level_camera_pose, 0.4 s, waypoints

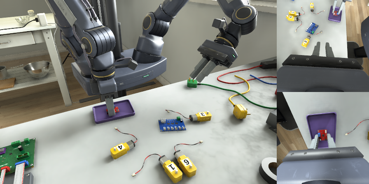R -107 363 482, 2 100 0, 30 0 -95, 29. L 180 282 533, -65 69 -32, -44 0 90, 18. Camera 381, -2 53 85, 100 4 0
R473591371502600500530500405029 L545570383435569468456500590018

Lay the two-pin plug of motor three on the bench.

R473591370500600500530499405000 L547569385435569468457500590018
